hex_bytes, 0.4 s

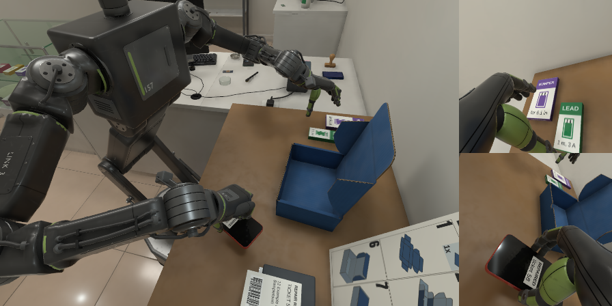R -24 509 277, 1 100 1, 68 -1 74, 64, tips 14 6 125, 24 85 125, 6 85 125, -10 43 56, -22 41 51. L 305 485 674, 22 97 -5, -95 20 -25, 94, tips 15 8 124, 21 -101 126, 4 -101 125, -12 -102 122, -28 -101 104. Base. Camera 609, -4 72 69, 100 6 0

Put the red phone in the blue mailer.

831AF26FF7FB7ECB977D18008008008008008008008008008008008008008008007B966A9077FE7C94F2042800800800800800800800800800800800800800800800800800800
